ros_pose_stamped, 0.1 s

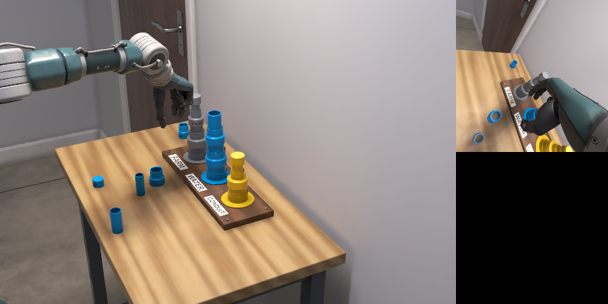R 407 -523 187, -1 0 -100, 99 17 -1, 55, tips 15 12 124, 24 82 125, 6 82 125, -10 40 66, -21 39 59. Base. Camera -598 -1414 796, 72 51 -47, 58 -82 -1
pose: {position: {x: 0.4072, y: -0.5230, z: 0.1868}, orientation: {x: -0.644, y: -0.765, z: 0.001, w: 0.003}}
gripper: {position: 0.0548}
thumb: {thumb_x: 0.0148, thumb_y: 0.0120, thumb_z: 0.1242}
index: {index_x: 0.0241, index_y: 0.0817, index_z: 0.1250}
middle: {middle_x: 0.0063, middle_y: 0.0820, middle_z: 0.1254}
ring: {ring_x: -0.0099, ring_y: 0.0400, ring_z: 0.0655}
little: {little_x: -0.0212, little_y: 0.0391, little_z: 0.0589}
base: {forward: 0.0000, left: 0.0000, turn_left: 0.000}

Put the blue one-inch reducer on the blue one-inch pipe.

pose: {position: {x: 0.3940, y: -0.5024, z: 0.1382}, orientation: {x: -0.623, y: -0.782, z: -0.002, w: 0.006}}
gripper: {position: 0.0547}
index: {index_x: 0.0241, index_y: 0.0819, index_z: 0.1250}
middle: {middle_x: 0.0063, middle_y: 0.0814, middle_z: 0.1253}
ring: {ring_x: -0.0100, ring_y: 0.0400, ring_z: 0.0652}
little: {little_x: -0.0208, little_y: 0.0392, little_z: 0.0588}
base: {forward: 0.0000, left: -0.0002, turn_left: 0.000}
